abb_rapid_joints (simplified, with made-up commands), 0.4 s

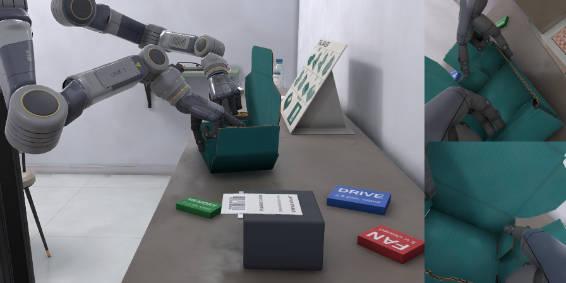R joints 45 49 -91 107 17 -73 62, 502 -92 55, 10 10 -99, 100 0 10, 96, tips 23 20 127, 24 133 108, 3 144 111, -10 40 66, -22 39 60. L joints 45 70 -94 87 91 -47 -46, 520 84 62, 19 -4 -98, -21 97 -8, 23, tips 14 -27 124, 24 -65 125, 6 -67 124, -10 -41 63, -22 -39 57. Torso joints 623. Base. Camera 591 -1119 342, -8 96 -26, 100 8 -1
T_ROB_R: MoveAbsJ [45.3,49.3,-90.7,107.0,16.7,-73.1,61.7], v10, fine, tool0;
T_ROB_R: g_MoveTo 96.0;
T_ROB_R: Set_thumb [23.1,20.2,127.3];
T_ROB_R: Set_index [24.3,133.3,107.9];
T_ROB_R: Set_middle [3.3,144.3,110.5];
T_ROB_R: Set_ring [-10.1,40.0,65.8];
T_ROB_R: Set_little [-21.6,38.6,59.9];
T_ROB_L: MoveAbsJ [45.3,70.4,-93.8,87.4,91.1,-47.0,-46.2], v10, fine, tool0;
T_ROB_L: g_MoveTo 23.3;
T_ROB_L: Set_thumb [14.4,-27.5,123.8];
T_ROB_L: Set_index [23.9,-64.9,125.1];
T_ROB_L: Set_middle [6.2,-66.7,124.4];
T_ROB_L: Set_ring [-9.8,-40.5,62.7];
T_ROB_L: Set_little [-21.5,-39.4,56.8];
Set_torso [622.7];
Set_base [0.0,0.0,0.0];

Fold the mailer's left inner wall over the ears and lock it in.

T_ROB_R: MoveAbsJ [45.1,49.4,-90.4,106.6,17.4,-73.2,61.6], v10, fine, tool0;
T_ROB_R: g_MoveTo 88.4;
T_ROB_R: Set_thumb [24.1,22.2,126.9];
T_ROB_R: Set_index [24.5,135.1,105.7];
T_ROB_R: Set_middle [3.0,139.6,114.3];
T_ROB_R: Set_ring [-10.2,40.0,65.8];
T_ROB_R: Set_little [-21.3,38.6,59.9];
T_ROB_L: MoveAbsJ [45.3,71.1,-98.1,91.6,81.2,-43.8,-37.2], v50, fine, tool0;
T_ROB_L: g_MoveTo 19.4;
T_ROB_L: Set_thumb [15.4,-30.8,123.8];
T_ROB_L: Set_index [24.0,-64.0,125.0];
T_ROB_L: Set_middle [6.3,-65.9,124.4];
T_ROB_L: Set_ring [-9.8,-41.6,60.8];
T_ROB_L: Set_little [-20.7,-40.4,54.9];
